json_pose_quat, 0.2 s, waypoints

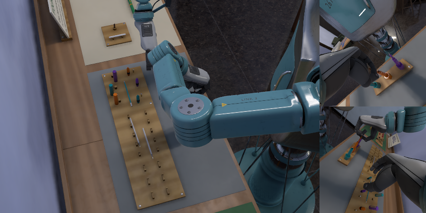R 545 -28 146, 0 0 -100, -37 93 0, 45, tips 15 17 124, 21 77 125, 4 77 125. L 371 60 121, 1 0 -100, 87 50 0, 0, tips 19 -39 106, 20 -49 107, 6 -44 68. Base. Camera 285 791 1097, 15 -55 -82, -96 -27 0
{"right": {"position": [0.545, -0.028, 0.146], "rotation": [0.000, 0.190, -0.982, 0.001], "gripper": 0.045, "thumb": [0.015, 0.017, 0.124], "index": [0.021, 0.077, 0.125], "middle": [0.004, 0.077, 0.125]}, "left": {"position": [0.371, 0.060, 0.121], "rotation": [0.003, 0.502, 0.865, 0.001], "gripper": 0.000, "thumb": [0.019, -0.039, 0.106], "index": [0.020, -0.049, 0.107], "middle": [0.006, -0.044, 0.068]}, "base": [0.000, 0.000, 0.000]}

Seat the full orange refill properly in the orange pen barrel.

{"right": {"rotation": [-0.001, 0.189, -0.982, 0.001], "gripper": 0.046}, "left": {"position": [0.371, 0.060, 0.112], "rotation": [0.000, 0.502, 0.865, -0.002], "thumb": [0.020, -0.055, 0.097], "index": [0.023, -0.036, 0.098], "middle": [0.006, -0.044, 0.064]}, "base": [0.000, 0.000, -0.001]}
